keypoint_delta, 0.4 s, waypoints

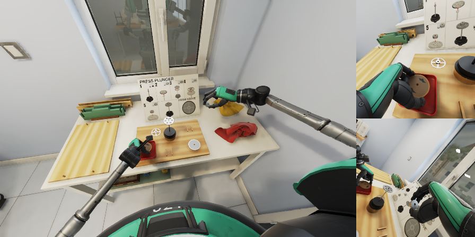R 152 395 456, -53 82 23, -75 -57 32, 17, tips 14 30 124, 23 62 125, 6 62 125, -11 43 56, -22 42 51. L -188 619 333, 29 92 26, 66 1 -75, 46, tips 15 -8 124, 15 -94 127, 6 -45 64, -10 -41 58, -22 -41 52. Base. Head -9 47. Camera 1435, 0 74 67, 100 0 0

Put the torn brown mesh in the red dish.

R500500500489492505511509495t501512497i499492497m500495498r500500500l500500500 L500507500490500511510500488t500494500i499500500m500500500r500499500l500500500 B500500500
